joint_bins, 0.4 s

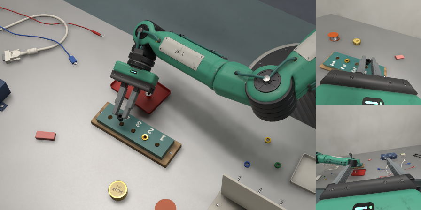R joints 19 23 9 137 -117 68 -10, 535 -211 314, 75 66 -7, 66 -75 2, 110. L joints 76 25 -95 83 19 -101 -70, 756 237 84, 59 68 -44, 76 -65 1, 17. Torso joints 608. Camera 787 958 1223, -9 -53 -84, -96 26 -6

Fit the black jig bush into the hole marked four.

129 128 128 128 128 128 128 255 128 127 126 127 129 129 129 0 128
